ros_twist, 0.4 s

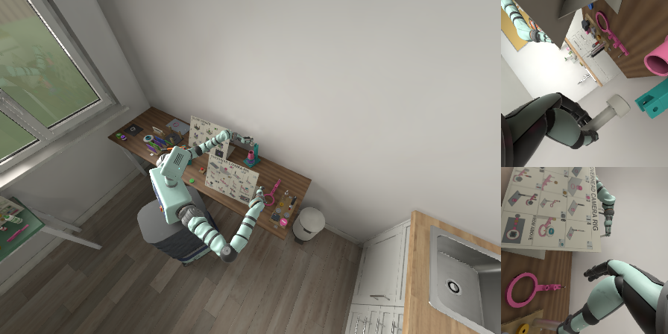R 567 -323 238, 56 -9 -82, 36 92 14, 81, tips 13 -9 104, 18 87 105, 4 88 106. L 757 123 291, 98 -16 -15, 14 98 -11, 13, tips 13 -26 105, 17 -51 106, 4 -52 106. Base. Camera 159 -731 1370, 33 47 -82, 83 -55 2

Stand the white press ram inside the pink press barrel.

right_twist: {linear: {x: 0.000, y: 0.000, z: 0.000}, angular: {x: 0.00, y: 0.00, z: 0.00}}
right_gripper: {position: 0.080}
right_thumb: {thumb_x: 0.000, thumb_y: 0.000, thumb_z: 0.000}
right_index: {index_x: 0.000, index_y: 0.000, index_z: 0.000}
right_middle: {middle_x: 0.000, middle_y: 0.000, middle_z: 0.000}
left_twist: {linear: {x: -0.025, y: -0.026, z: -0.141}, angular: {x: 0.29, y: 0.12, z: -0.11}}
left_gripper: {position: 0.000}
left_thumb: {thumb_x: 0.000, thumb_y: 0.000, thumb_z: 0.000}
left_index: {index_x: 0.000, index_y: 0.000, index_z: 0.000}
left_middle: {middle_x: 0.000, middle_y: 0.000, middle_z: 0.000}
cmd_vel: {linear: {x: 0.000, y: 0.000}, angular: {z: 0.000}}
